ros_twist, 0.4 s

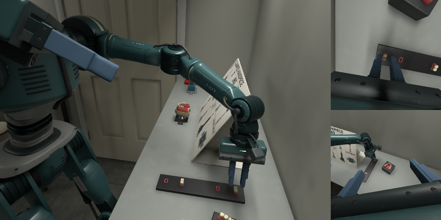R 412 -164 420, 71 43 -56, 62 -75 21, 110. L 610 83 55, 3 -14 -99, -98 -18 -1, 19. Base. Camera 603 -406 504, -34 82 -45, 93 38 -1

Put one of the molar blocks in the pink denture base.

right_twist: {linear: {x: 0.000, y: 0.000, z: 0.000}, angular: {x: 0.00, y: 0.00, z: 0.00}}
right_gripper: {position: 0.110}
left_twist: {linear: {x: 0.001, y: 0.003, z: -0.057}, angular: {x: -0.02, y: -0.01, z: 0.00}}
left_gripper: {position: 0.019}
cmd_vel: {linear: {x: 0.000, y: 0.000}, angular: {z: 0.000}}
